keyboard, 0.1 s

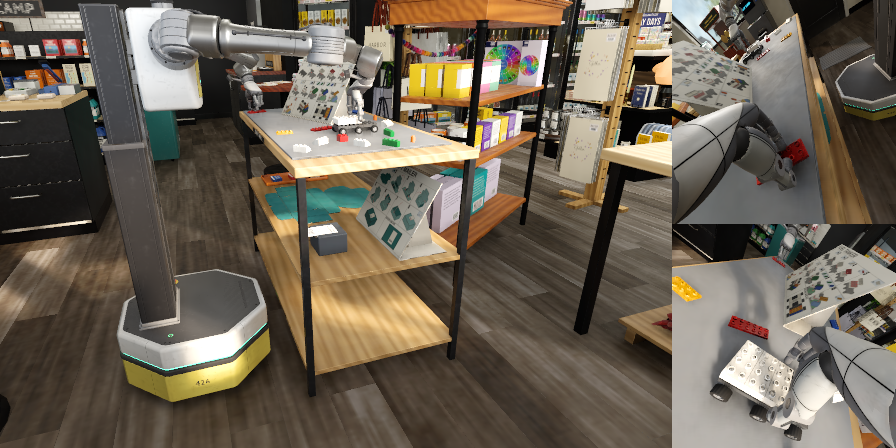R 67 249 1686, 0 100 -1, -33 1 95, 50, tips 11 6 133, 17 96 135, 7 47 80, -11 44 71. L -432 298 2284, 0 100 0, -65 0 76, 5, tips 17 -36 122, 18 -66 124, 7 -47 78, -11 -43 70. Base. Camera 1167, -1 38 92, 100 2 0

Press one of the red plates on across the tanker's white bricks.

R> d1 r8 s3 e1 x1 L> d2 r5 s3 x5 middle 0 0 -1 ring 0 0 -1
